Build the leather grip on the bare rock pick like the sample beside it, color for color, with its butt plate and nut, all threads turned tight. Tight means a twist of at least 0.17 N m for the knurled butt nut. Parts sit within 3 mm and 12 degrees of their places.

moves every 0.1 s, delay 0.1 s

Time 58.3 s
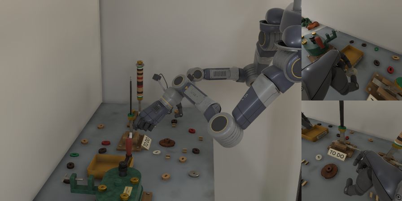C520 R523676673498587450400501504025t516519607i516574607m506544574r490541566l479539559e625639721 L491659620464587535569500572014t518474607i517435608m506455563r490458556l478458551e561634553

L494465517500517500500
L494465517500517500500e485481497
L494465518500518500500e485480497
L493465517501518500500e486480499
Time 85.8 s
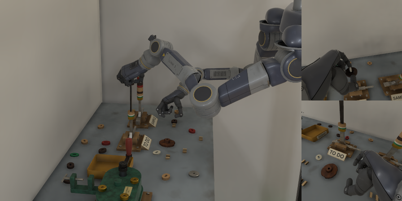C520 R523676673498587450400501504025t516519607i516574607m506544574r490541566l479539559e626639721 L481630651497587550600500505014t517473607i517435608m506455563r490457556l478459551e546614563

L501535498e507515497
L501537498e508515497
L501537499e509515499
L501534499e508513501
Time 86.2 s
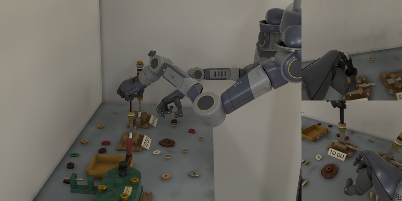C520 R523676673498587450400501504025t516519607i516574607m506544574r490541566l479539559e626639721 L481648651497587550600500505014t517473607i517435608m506455563r490457556l478459551e551623562

L501529499e507511501
L501521499
L501511499
L501504499
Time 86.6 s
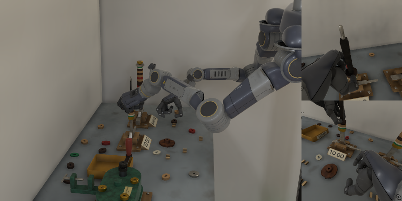C520 R523676673498587450400501504025t516519607i516574607m506544574r490541566l479539559e626639721 L481658651497587550600500505014t517474607i517435608m506455563r490457556l478459551e554627562

hold
hold
Lt499497499i501504499
Lt500500501i500501500
Lt500502500i500498500
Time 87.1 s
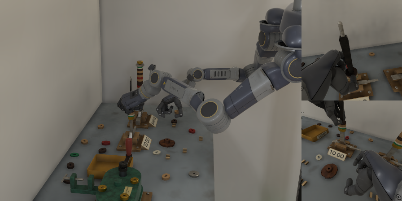C520 R524676673498587450400501504025t516519607i516574607m506544574r490541566l479539559e626639721 L481658651497587550600500505014t517473607i517435608m506455563r490457556l478459551e554627562

Lt500503500i500497500
Lt499505501i499496500
Lt499507500i499492499m500501503r500501502l500501502
Lt499504499i499494499m500501506r500503503l500501504
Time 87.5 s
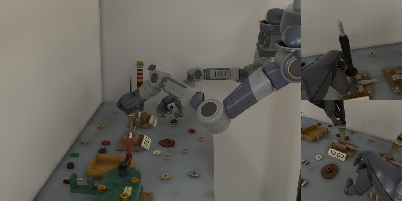C520 R523676673498587450400501504025t516519607i516574607m506544574r490541566l479539559e625639721 L481658651497587550600500505020t517478608i517431608m506455563r490457556l478459551e554627562

Lm500500507r500502506l500501503
Lt500500499m500500506r500501504l501501505
Lm500500505l501501504
Lm500500504r500500502l501501504
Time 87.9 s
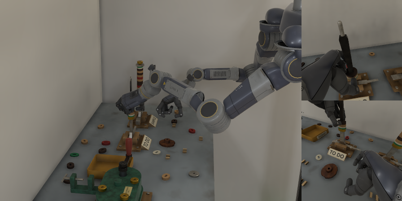C520 R523676673498587450400501504025t516519607i516574607m506544574r490541566l479539559e626639721 L481658651497587550600500505025t516481606i516426608m506456571r490460561l478460557e554627562

L501497497r500500502l500500502
L502494494r500500502
L502491491r500500502
L504493485500502500500r500500502
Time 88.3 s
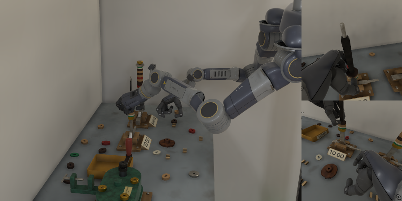C520 R523676673498587450400501504025t516519607i516574607m506544574r490541566l479539559e626639721 L481656650497587550600500505025t516481606i516426608m506456574r490460564l478461559e554627560

L507498477500504500500r500500502
L511506469500506499500
L515513462500508499500e519514468
L517518458500509500500e525515465
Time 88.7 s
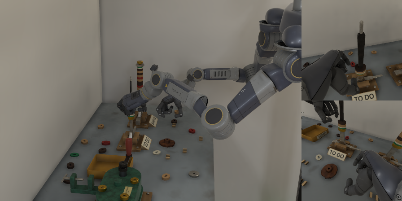C520 R523676673498587450400501504025t516519607i516574607m506544574r490541566l479539559e626639721 L485657639501587550600499498025t516481606i516426608m506456574r490460566l478461559e560632549

L518521456501510500500e529515467
L519522456500510500500
L520521457500510500500
L521521458500509500500
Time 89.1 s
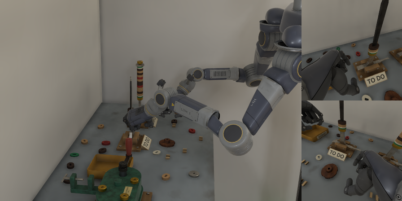C520 R523676673498587450400501504025t516519607i516574607m506544574r490541566l479539559e626639721 L493667619508587549599500484025t516481606i516426608m506456574r490460566l478461559e574639536

L521521457500509500500
L521521457500509499500e531507483
L522521457499508499500e529505485
L522521457499507500500e529506489
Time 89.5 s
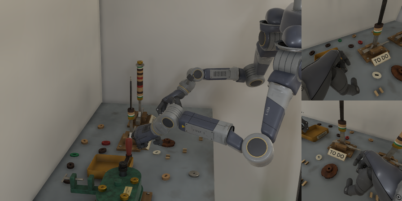C520 R523676673498587450400501504025t516519607i516574607m506544574r490541566l479539559e625639721 L501675603514586549596500473025t516481606i516426608m506456574r490460566l478461559e585643530

L523520458500507500500
L522518460500507500500
L519517466499506500500
L514513474499505500500
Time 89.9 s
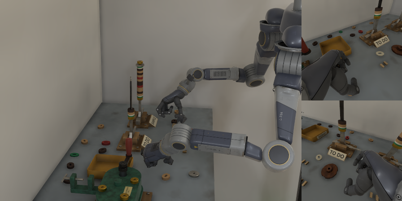C520 R523676673498587450400501504025t516519607i516574607m506544574r490541566l479539559e625639721 L510684584519586547593500463025t516481606i516426608m506456574r490460566l478461559e599646527

L510508483
L506504491500502499500
hold
hold
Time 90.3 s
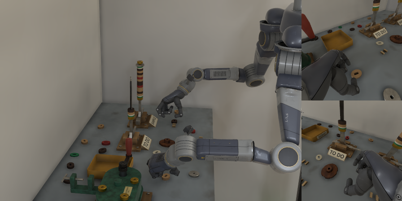C520 R523676673498587450400501504025t516519607i516574607m506544574r490541566l479539559e625639721 L515688576521586546591500459025t516481606i516426608m506456574r490460566l478461559e603647527

hold
L501502501499501501500
L501505502499503501500
L502509504500504500500
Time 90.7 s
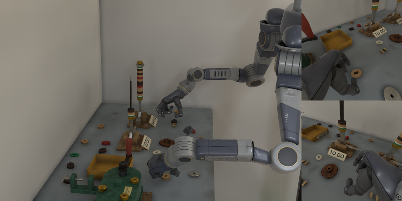C520 R523676673498587450400501504025t516519607i516574607m506544574r490541566l479539559e625639721 L515689577522587545590500456025t516481606i516426608m506456574r490460566l478461559e603646527

L503511506500505500500
L503511507
L503510505
L503507503
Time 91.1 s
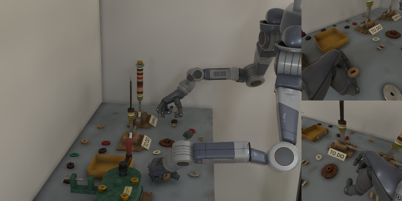C520 R523676673498587450400501504025t516519607i516574607m506544574r490541566l479539559e625639721 L516694579524587544588500452025t516481606i516426608m506456574r490460566l478461559e602647528

L502504502500501501500
hold
L501500500500500500500
L501499500
Lt501496500i501505500e498497497
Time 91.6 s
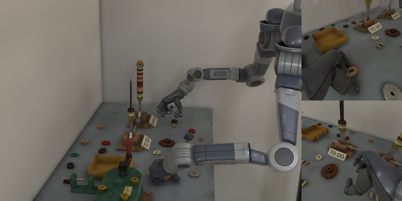C520 R523676673498587450400501504025t516519607i516574607m506544574r490541566l479539559e625639721 L516696579524587543588500452025t516481606i516426608m506456574r490460566l478461559e602647529

hold
Li500505500
Lt500498500i500505500
Li501505500
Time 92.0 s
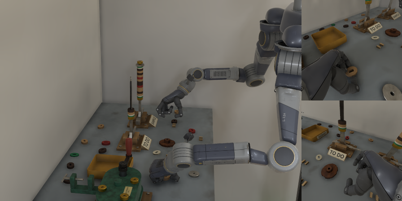C520 R523676673498587450400501504025t516519607i516574607m506544574r490541566l479539559e625639721 L516695580524587543588500452019t517477606i517431608m506456574r490460566l478461559e602647528

Lt500497500i501505500
Lt500496500i500505500
Lt500501500i500501500
Lt500498499i500502498m500500499r500500499
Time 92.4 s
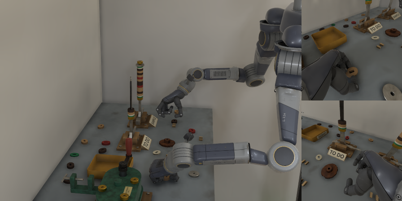C520 R523676673498587450400501504025t516519607i516574607m506544574r490541566l479539559e625639721 L516695580524587543588500452014t517475607i517436608m506456574r490460566l478461559e602647528

Lt500496498i501504497m500500497r500500497l501500497
Lt501494498i501505497
Li501506498m500500497r500500497
Lt500495498i501508497m500500497r500500497l501500498
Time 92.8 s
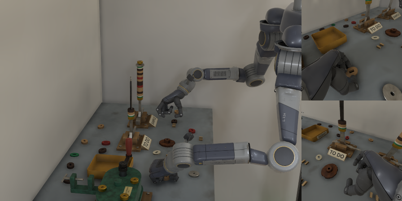C520 R523676673498587450400501504025t516519607i516574607m506544574r490541566l479539559e625639721 L516695580524587543588500452013t518474606i518435607m506456571r490460563l479461557e602647528

Lm500500497r500500497l500500498
Li501508497m500500497r500500497l500500498
Lm500500497r500500497l500500498
hold
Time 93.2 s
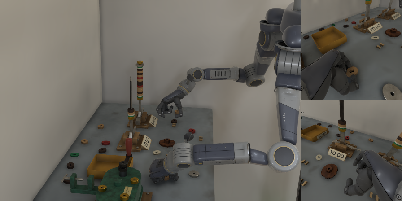C520 R523676673498587450400501504025t516519607i516574607m506544574r490541566l479539559e625639721 L516695580524587543588500452013t518473607i517435608m506456567r490460560l479461554e602647528

L501498500m500500497r500499498l500499498
L501496500
L501492500
L501486500m500499498r499499499l500499499
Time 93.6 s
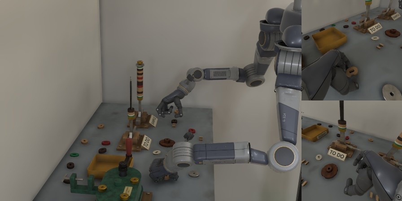C520 R523676673498587450400501504025t516519607i516574607m506544574r490541566l479539559e625639721 L516694580524587543588500452013t518473607i517435608m506456564r491459557l479460552e602647528

L501479499500499500500
L501472497500496500500
L502466496500493500500t499495497r500499499l500499499
L503460495500490500500e508497492
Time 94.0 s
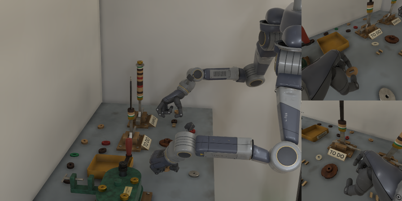C520 R523676673498587450400501504025t516519607i516574607m506544574r490541566l479539559e625639721 L516682579521587545590500457014t518473607i517435608m506455562r490458557l478458551e604646526

L504455494500488500500e508495490
L505452493500487500500
L505454494500488500500
L505460496501490500500
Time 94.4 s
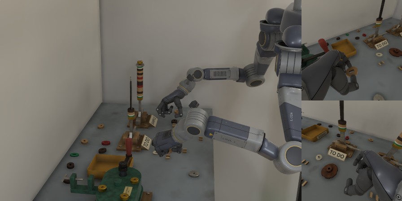C520 R523675673498587450400501504025t516519607i516574607m506544574r490541566l479539559e625639721 L517664576513587547596500473014t517473607i517435608m506455562r490458556l478458551e606644523

L505470497501493500500
L504480498500497499500
L503489499
hold
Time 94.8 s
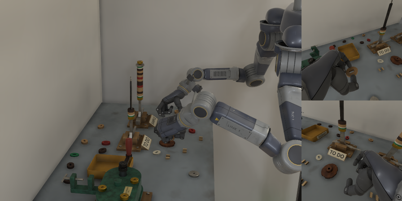C520 R523676673498587450400501504025t516519607i516574607m506544574r490541566l479539559e625639721 L519653575510587548598500481014t517473607i517435608m506455562r490458556l478458551e606643521

hold
hold
B503501496
B510502485
B521503469
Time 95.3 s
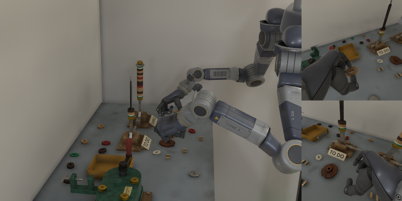C520 R524675674498587450400500505025t516519607i516574607m506544574r490541566l479539559e625639721 L518652576510587548598500480014t517473607i517435608m506455562r490458556l478458551e602642521

L498501500500500500500 B531505454
B539506443
B544507436
B546507432
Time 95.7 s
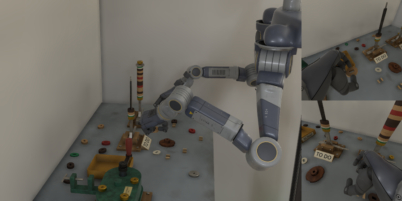C520 R519675691490587451402501520025t516519607i516574607m506544574r490541566l479539559e627639722 L499652595517587547594500466014t517473607i517435608m506455562r490458556l478458551e571642529

B545506433
B541505438
B535505447
Lt498496497r500499500 B526504460
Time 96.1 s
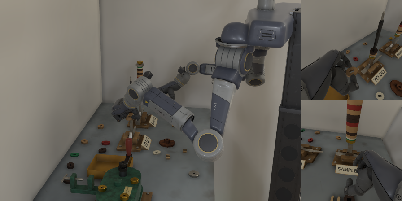C520 R516676712482587453407501537025t516519607i516574607m506544574r490541566l479539559e629639724 L479653621525587543586500450014t517473607i517435608m506455562r490458556l478458551e544642541

B516503475
hold
hold
hold
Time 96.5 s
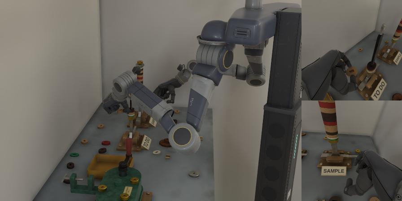C520 R517676722478587455411501545025t516519607i516574607m506544574r490541566l479539559e630639724 L473652634529587540582500443014t516473607i517435608m506455562r490457556l478458551e531642549

hold
hold
hold
hold
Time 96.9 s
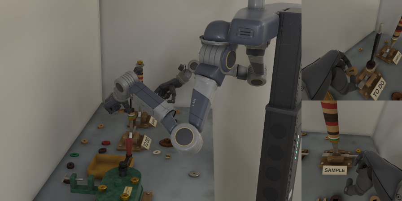C520 R517676722478587455411501545025t516519607i516574607m506544574r490541566l479539559e630639724 L473653634529587540582500443014t516473607i517435608m506455562r490457556l478458551e530642549

hold
hold
hold
L500498504500498500500
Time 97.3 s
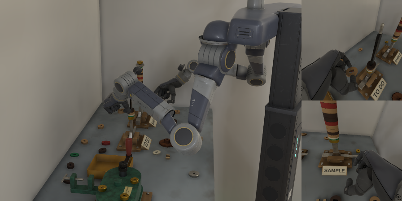C520 R517675722478587455411501545025t516519607i516574607m506544574r490541566l479539559e630639724 L473652634528587540582500443014t516473607i517435608m506455562r490457556l478458551e530642549

L499495509500496500500
L499488515500493500500
L501481518500489500500
L505471515500487501500
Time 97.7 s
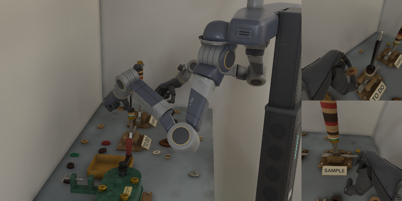C520 R517676722478587455411501545025t516519607i516574607m506544574r490541566l479539559e630639724 L472649639525587543586499450014t516473607i517435608m506455562r490457556l478458551e526642551

L509462509500487501500
L513455503501487500500e473483501
L516452499501487500500e469477500
L517455498501488500500
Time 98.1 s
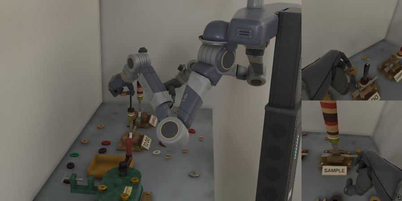C520 R517676722478587455411501545025t516519607i516574607m506544574r490541566l479539559e630639724 L475634643517587546594500466014t516473607i517435608m506455562r490457556l478458551e518638552

L515462499500489499500
L511474500500492499500
L507484500500495500500
L504492499
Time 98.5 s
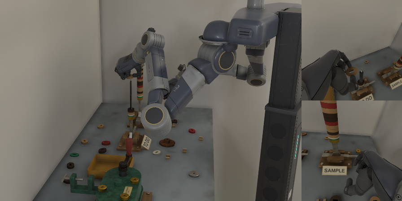C520 R517676722478587455411501545025t516519607i516574607m506544574r490541566l479539559e630639724 L481618642509587549598500482014t516473607i517435608m506455562r490457556l478458551e505628555

hold
hold
hold
hold
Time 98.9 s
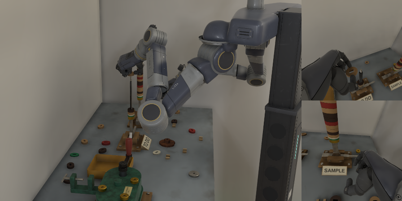C520 R517676722478587455411501545025t516519607i516574607m506544574r490541566l479539559e630639724 L482616642508587549599500483014t516473607i517435608m506455562r490457556l478458551e504626556

L501500500
hold
L501500500
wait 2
L501500502
L501500505
L500499511
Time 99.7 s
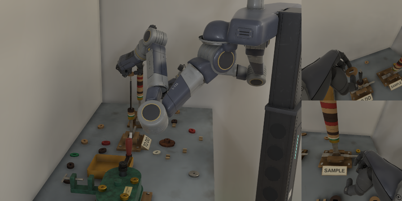C520 R517676722478587455411501545025t516519607i516574607m506544574r490541566l479539559e630639724 L482616643508587549599500483014t516473607i517435608m506455562r490457556l478458551e504626556

L500500515500501500500
L500502515e493496508
L500504512501500500500e496498505
L501507507501500500500e501504503
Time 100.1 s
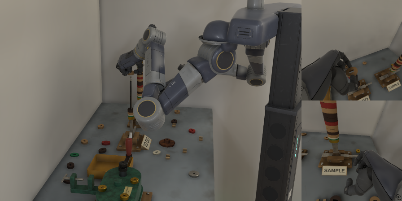C520 R517676722478587455411501545025t516519607i516574607m506544574r490541566l479539559e630639724 L482617649509587549598500482014t516473607i517435608m506455562r490457556l478458551e500625560

L502510502
L501512500
L500512499
L501513499
